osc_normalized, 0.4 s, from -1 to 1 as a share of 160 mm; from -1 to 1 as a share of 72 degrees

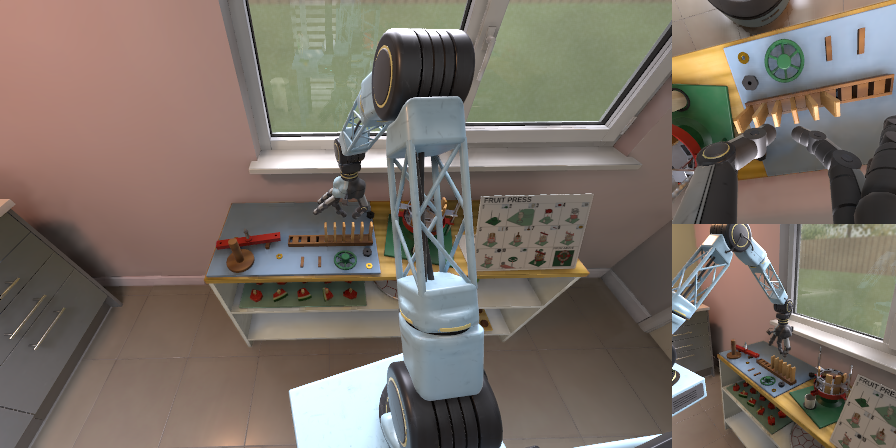R 727 -81 184, -1 -4 -100, 50 87 -3, 20, tips 0 -23 176, 30 125 157, 0 21 178, -30 124 157. Camera 17 181 919, 66 -19 -72, -28 -96 0

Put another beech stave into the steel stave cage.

[0.126, 0.438, -0.155, -0.001, 0.012, 0.155, 0.74, 0.000, 0.000, 0.000, 0.000, 0.000, 0.000, 0.000, 0.000, 0.000, 0.000, 0.000, 0.000]
